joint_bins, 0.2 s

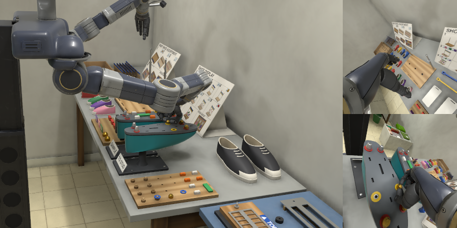R joints 5 78 -82 45 115 -91 -95, 498 29 153, -4 3 -100, -69 72 5, 4, tips 17 32 106, 18 60 107, 6 43 71, -10 40 63, -21 40 57. L joints 56 100 -57 55 43 -104 53, 540 560 428, -1 0 -100, -34 -94 1, 96, tips 15 12 123, 21 -106 124, 4 -106 125, -13 -107 122, -28 -104 102. Torso joints 644. Base. Camera -42 -1451 753, 33 88 -33, 94 -33 6

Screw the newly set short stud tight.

163 122 121 183 115 184 205 0 128 129 128 128 127 128 128 128 126 128 128 127 128 128 127 128 128 128 128 128 128 128 255 128 128 128 128 128 128 128 128 128 128 128 128 128 128 128 128 128 128 128
